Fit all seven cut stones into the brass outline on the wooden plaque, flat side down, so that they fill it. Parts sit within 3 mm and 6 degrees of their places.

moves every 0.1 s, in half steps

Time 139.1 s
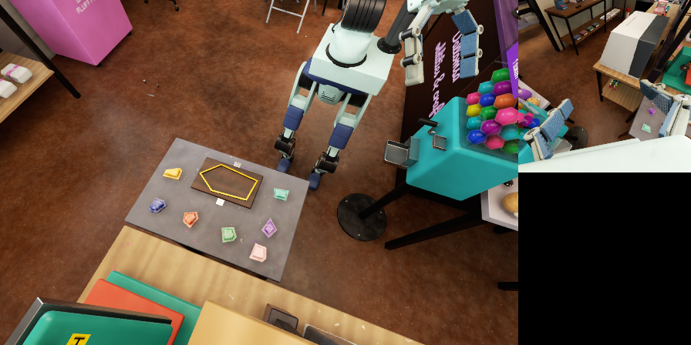C564 R583574335518560422409480464138e590523475

hold
B505500500
B518500500
B534500500
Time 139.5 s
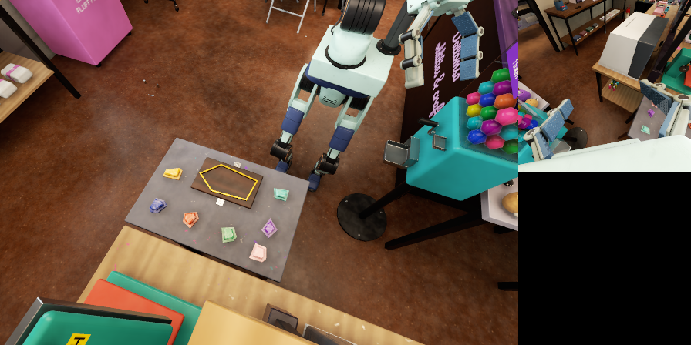C564 R582574331518560422409480464138e589523472

B546500500
B550500500
B548500500
B537500500
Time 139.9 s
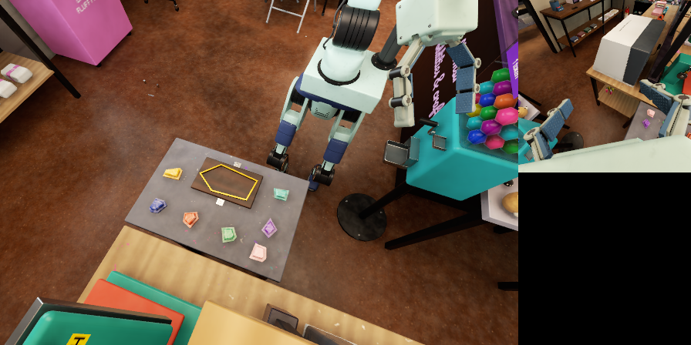C564 R572574311518560422409480464138e580523453

B522500500
hold
hold
hold
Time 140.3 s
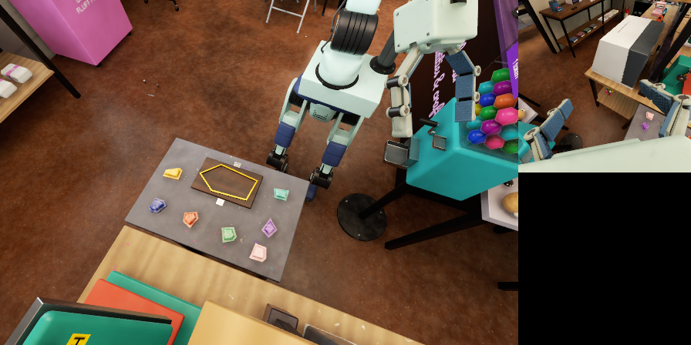C564 R571574309518560422409480464138e578523448

hold
hold
hold
hold
R496506501500498500500
